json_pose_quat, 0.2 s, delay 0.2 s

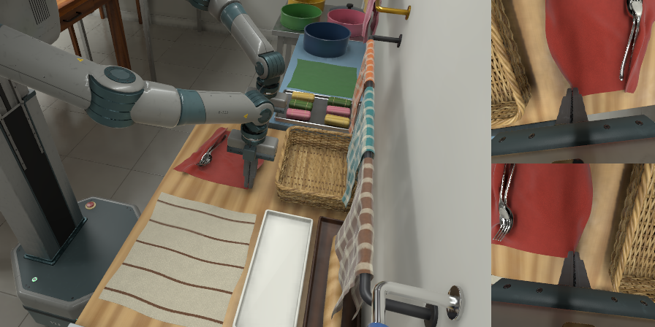R 716 -16 839, -3 0 -100, 100 0 -3, 2. L 703 212 839, -4 0 -100, -100 0 4, 2. Base. Camera 877 -787 1616, -16 73 -67, 97 25 3
{"right": {"position": [0.716, -0.016, 0.839], "rotation": [0.009, -0.709, -0.705, 0.012], "gripper": 0.002}, "left": {"position": [0.703, 0.212, 0.839], "rotation": [0.011, 0.707, -0.707, -0.014], "gripper": 0.002}, "base": [0.000, 0.000, 0.000]}

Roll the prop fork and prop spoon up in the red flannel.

{"right": {"position": [0.717, -0.016, 0.845], "rotation": [0.011, -0.709, -0.705, 0.011], "gripper": 0.018}, "left": {"position": [0.702, 0.211, 0.844], "rotation": [0.012, 0.707, -0.707, -0.010], "gripper": 0.022}}
